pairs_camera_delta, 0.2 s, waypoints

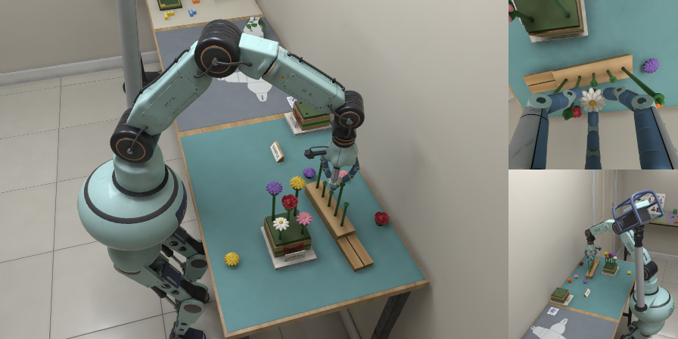R 235 28 1267, 1 69 72, 35 -68 65, 37, tips 0 -28 146, 23 13 146, -23 13 147. Base. Camera 1944, -1 -69 -72

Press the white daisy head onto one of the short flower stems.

position x=-7 y=+9 z=+10 grip=-15 thumb thumb_x=+0 thumb_y=+10 thumb_z=-3 index index_x=-12 index_y=-7 index_z=-5 middle middle_x=+13 middle_y=-9 middle_z=-5 | base forward=+0 left=+0 turn_left=+0.0
